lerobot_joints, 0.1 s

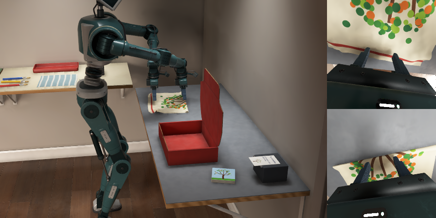R joints 73 -2 -105 58 -103 67 -110, 509 43 45, 10 0 -99, -7 -100 -1, 65. L joints 78 21 -117 111 66 -66 93, 327 54 45, 2 0 -100, -8 -100 0, 64. Torso joints 457. Base. Camera 35 -2467 996, 13 92 -38, 99 -14 -1
{"right_j1.pos": 73.4, "right_j2.pos": -1.9, "right_j3.pos": -104.7, "right_j4.pos": 58.2, "right_j5.pos": -103.2, "right_j6.pos": 67.0, "right_j7.pos": -110.4, "right_grip.pos": 59, "left_j1.pos": 78.2, "left_j2.pos": 21.2, "left_j3.pos": -116.9, "left_j4.pos": 110.6, "left_j5.pos": 65.6, "left_j6.pos": -66.2, "left_j7.pos": 93.2, "left_grip.pos": 58, "t1.pos": 457.5, "forward.pos": 0.0, "left.pos": 0.0, "turn_left.pos": 0.0}

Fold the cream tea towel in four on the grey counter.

{"right_j1.pos": 69.9, "right_j2.pos": -4.7, "right_j3.pos": -105.2, "right_j4.pos": 51.4, "right_j5.pos": -102.7, "right_j6.pos": 64.8, "right_j7.pos": -114.9, "right_grip.pos": 73, "left_j1.pos": 74.8, "left_j2.pos": 20.7, "left_j3.pos": -118.2, "left_j4.pos": 107.7, "left_j5.pos": 61.8, "left_j6.pos": -63.9, "left_j7.pos": 93.7, "left_grip.pos": 72, "t1.pos": 457.6, "forward.pos": 0.1, "left.pos": 0.1, "turn_left.pos": 0.0}
